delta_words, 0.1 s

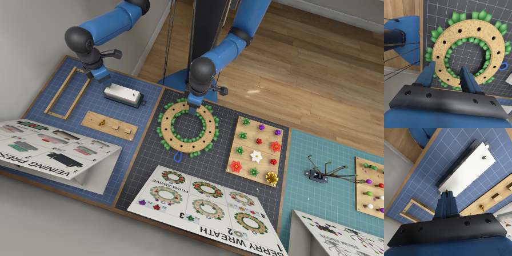R -296 674 428, 1 100 0, 59 0 -81, 3. L 70 660 336, 0 100 0, -30 0 -95, 60. Base. Camera 758, 8 94 33, 100 -9 0

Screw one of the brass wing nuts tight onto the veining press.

R down 3 cw 7 close 3 L right 0
